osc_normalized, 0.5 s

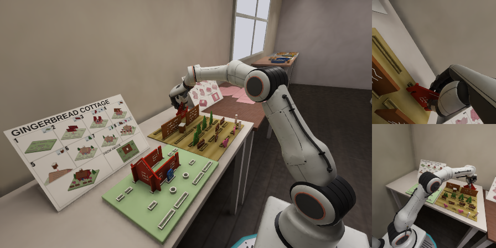R 790 -358 79, 8 -40 -91, 100 8 5, 13, tips 21 50 177, 33 84 178, 9 84 178, -14 57 94, -31 56 85. Base. Camera 177 470 482, 51 -73 -46, -83 -56 -5

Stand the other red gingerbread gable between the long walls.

[-0.001, -0.003, -0.001, 0.000, 0.000, 0.000, 1.00, 0.002, 0.014, -0.005, 0.001, -0.057, 0.001, 0.000, -0.031, 0.002, 0.000, 0.000, 0.000, 0.000, 0.000, 0.000, 0.000, 0.000, 0.000]
